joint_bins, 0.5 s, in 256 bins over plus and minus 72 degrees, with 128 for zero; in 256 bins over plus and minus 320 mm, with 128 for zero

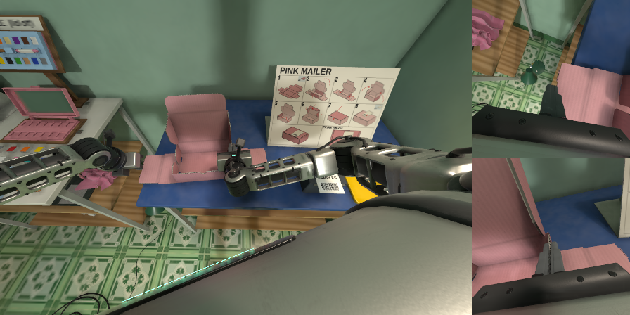R joints 41 31 -91 104 -25 -87 104, 474 -133 835, 89 -21 -40, -23 -97 0, 2. L joints 70 45 -100 88 58 -48 44, 524 223 803, 37 -8 -93, -23 -97 0, 0. Torso joints 449. Base. Head -19 55. Camera 107 -23 1311, 54 -19 -82, -33 -95 0

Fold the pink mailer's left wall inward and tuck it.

128 128 128 128 128 128 128 1 132 131 131 140 125 121 135 1 128 128 128 128 128 128
